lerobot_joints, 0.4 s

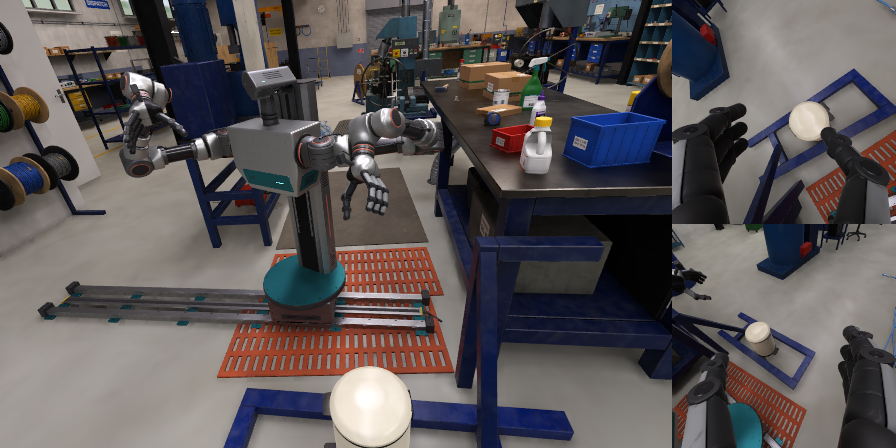R joints 87 25 -34 122 87 -89 122, 507 -18 1115, 35 75 -56, 89 -45 -4, 126, tips 0 -75 145, 23 74 147, 0 74 147, -23 74 147. L joints 83 120 -56 124 -93 72 -98, 363 582 934, 64 27 -72, -11 -89 -44, 86, tips 0 53 146, 23 -51 147, 0 -51 147, -23 -51 147. Torso joints 445. Base. Camera 1020 974 1327, -71 -51 -49, -55 83 -8
{"right_j1.pos": 87.0, "right_j2.pos": 24.5, "right_j3.pos": -34.5, "right_j4.pos": 121.7, "right_j5.pos": 87.3, "right_j6.pos": -89.4, "right_j7.pos": 122.4, "right_grip.pos": 100, "right_thumb_x.pos": 0.0, "right_thumb_y.pos": -75.3, "right_thumb_z.pos": 145.1, "right_index_x.pos": 23.0, "right_index_y.pos": 73.6, "right_index_z.pos": 146.7, "right_middle_x.pos": 0.0, "right_middle_y.pos": 73.6, "right_middle_z.pos": 146.7, "right_ring_x.pos": -23.0, "right_ring_y.pos": 73.6, "right_ring_z.pos": 146.7, "left_j1.pos": 82.7, "left_j2.pos": 120.5, "left_j3.pos": -56.1, "left_j4.pos": 124.4, "left_j5.pos": -93.1, "left_j6.pos": 72.2, "left_j7.pos": -97.5, "left_grip.pos": 68, "left_thumb_x.pos": 0.0, "left_thumb_y.pos": 53.0, "left_thumb_z.pos": 145.7, "left_index_x.pos": 23.0, "left_index_y.pos": -50.6, "left_index_z.pos": 146.9, "left_middle_x.pos": 0.0, "left_middle_y.pos": -50.6, "left_middle_z.pos": 146.9, "left_ring_x.pos": -23.0, "left_ring_y.pos": -50.6, "left_ring_z.pos": 146.9, "t1.pos": 445.3, "forward.pos": 0.0, "left.pos": 0.0, "turn_left.pos": 0.0}

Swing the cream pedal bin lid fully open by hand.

{"right_j1.pos": 86.9, "right_j2.pos": 24.6, "right_j3.pos": -34.5, "right_j4.pos": 121.8, "right_j5.pos": 87.3, "right_j6.pos": -89.4, "right_j7.pos": 122.3, "right_grip.pos": 100, "right_thumb_x.pos": 0.0, "right_thumb_y.pos": -75.3, "right_thumb_z.pos": 145.1, "right_index_x.pos": 23.0, "right_index_y.pos": 73.6, "right_index_z.pos": 146.8, "right_middle_x.pos": 0.0, "right_middle_y.pos": 73.6, "right_middle_z.pos": 146.8, "right_ring_x.pos": -23.0, "right_ring_y.pos": 73.6, "right_ring_z.pos": 146.8, "left_j1.pos": 76.2, "left_j2.pos": 113.2, "left_j3.pos": -64.4, "left_j4.pos": 126.5, "left_j5.pos": -111.9, "left_j6.pos": 70.7, "left_j7.pos": -80.5, "left_grip.pos": 71, "left_thumb_x.pos": 0.0, "left_thumb_y.pos": 54.9, "left_thumb_z.pos": 145.2, "left_index_x.pos": 23.0, "left_index_y.pos": -52.8, "left_index_z.pos": 146.9, "left_middle_x.pos": 0.0, "left_middle_y.pos": -52.8, "left_middle_z.pos": 146.9, "left_ring_x.pos": -23.0, "left_ring_y.pos": -52.8, "left_ring_z.pos": 146.9, "t1.pos": 445.9, "forward.pos": -0.1, "left.pos": 0.0, "turn_left.pos": 0.0}
